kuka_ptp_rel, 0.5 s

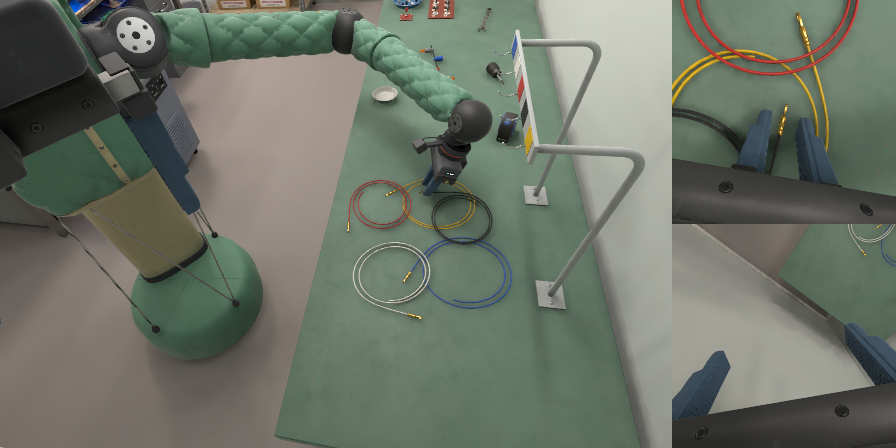R joints 133 0 -126 46 -37 99 -144, 902 63 595, 0 0 -100, 0 100 0, 110. L joints 38 74 -38 91 94 -100 62, 660 644 25, -22 -26 -94, -75 66 0, 24. Torso joints 598. Camera 1102 114 764, -54 30 -79, 60 79 -11

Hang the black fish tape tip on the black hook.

L: PTP_REL {A1 -0.07, A2 -0.15, A3 -0.04, A4 -0.01, A5 -0.12, A6 0.11, A7 0.06}
